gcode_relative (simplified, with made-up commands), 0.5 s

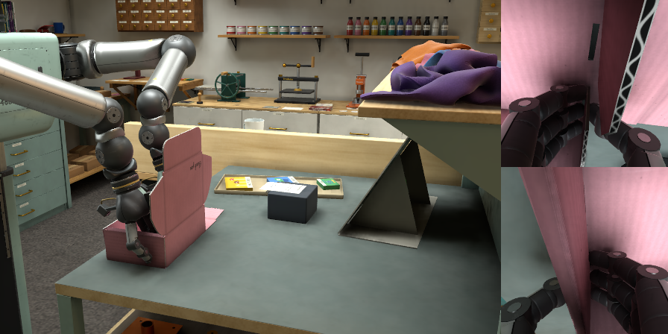R 604 -129 879, 31 4 -95, -11 99 0, 11, tips 0 -16 143, 23 13 145, 0 13 146, -23 13 147. L 573 83 875, 39 3 -92, -14 99 -3, 0, tips 0 10 145, 23 -5 142, 0 -6 146, -23 -7 146. Base. Camera 1223 -973 1352, -40 88 -26, 91 41 0

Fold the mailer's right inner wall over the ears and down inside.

T1 G91 G1 X-1.4 Y6.0 Z0.8 A0.0 B0.0 C0.0 S33.5
T1 M100 (thumb) 0.0 -11.0 2.3
T1 M100 (index) 0.0 12.4 1.8
T1 M100 (middle) 0.0 8.3 0.1
T1 M100 (ring) 0.0 7.9 0.1
